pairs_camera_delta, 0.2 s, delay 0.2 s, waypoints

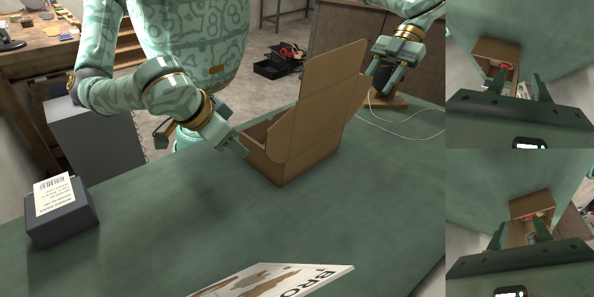R 24 -10 540, 53 40 75, -51 -55 66, 52. L 413 -171 697, -46 86 23, 60 49 -64, 51. Base. Camera 502, -5 -78 -63

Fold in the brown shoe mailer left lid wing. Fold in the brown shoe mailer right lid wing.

R: position x=+32 y=+14 z=-36 rotation rx=-1.0 ry=-2.9 rz=-5.1 | L: position x=+0 y=+0 z=+1 | base forward=+0 left=+0 turn_left=+0.0
